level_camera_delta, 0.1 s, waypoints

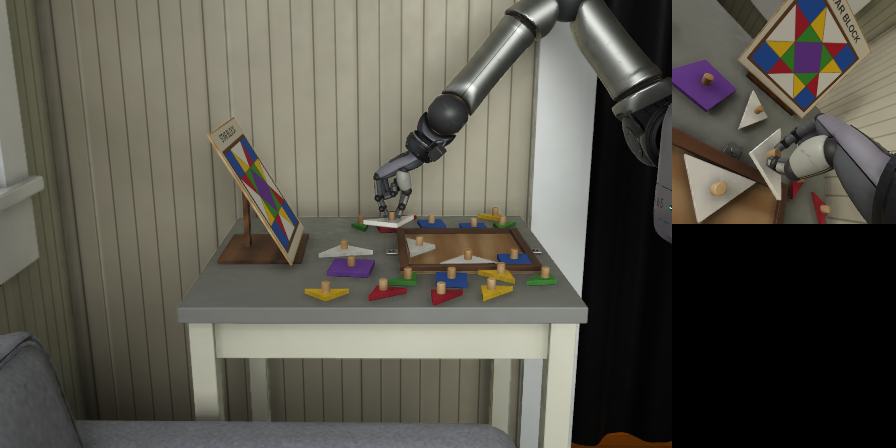R 94 337 1305, 0 100 0, -95 0 31, 3, tips 12 28 104, 13 49 105, 6 38 53, -9 36 47. Base. Camera 406, -1 27 96, 100 2 0

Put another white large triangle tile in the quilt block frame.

R500500500500501500497t501508498i501491497m500500500r500499501 B484538438
